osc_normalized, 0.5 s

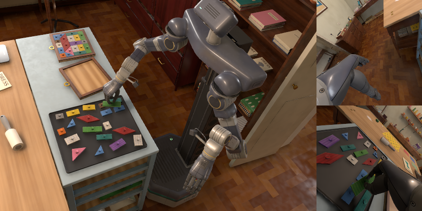R 442 -176 78, 0 0 -100, 99 17 0, 3, tips 15 33 124, 16 58 126, 6 44 64, -10 42 58, -22 41 52. L 309 420 170, 0 0 -100, -87 -50 0, 96, tips 15 12 123, 21 -106 124, 4 -106 125, -13 -107 122, -28 -104 102. Base. Camera 848 786 1296, -39 -52 -75, -88 46 14

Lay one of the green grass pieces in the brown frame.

[-0.004, -0.545, 0.002, -0.001, -0.005, -0.577, 1.00, 0.000, 0.000, 0.000, 0.000, 0.000, 0.000, 0.000, 0.000, 0.000, 0.000, 0.000, 0.000, 0.000, 0.000, 0.000, 0.000, 0.000, 0.000, 0.000, 0.000, 0.000, -1.00, 0.000, 0.000, 0.000, 0.000, 0.000, 0.000, 0.000, 0.000, 0.000, 0.000, 0.000, 0.000, 0.000, 0.000, 0.000, 0.000, 0.000, 0.000]
